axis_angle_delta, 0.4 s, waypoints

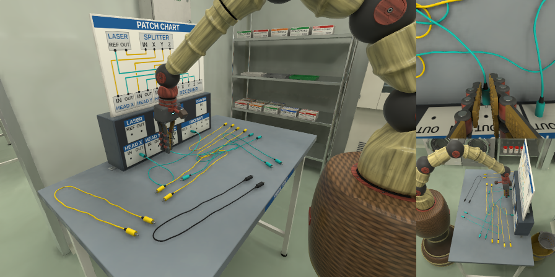R 744 -24 54, 14 -3 -99, 24 97 0, 12. Base. Camera 295 605 418, 36 -84 -40, -92 -39 -2

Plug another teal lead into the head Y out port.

position: 0.9 -0.3 -0.3; rotation: -0.16 -0.91 -0.37 0.8; gripper: 0.0
base: 0.0 0.0 0.0
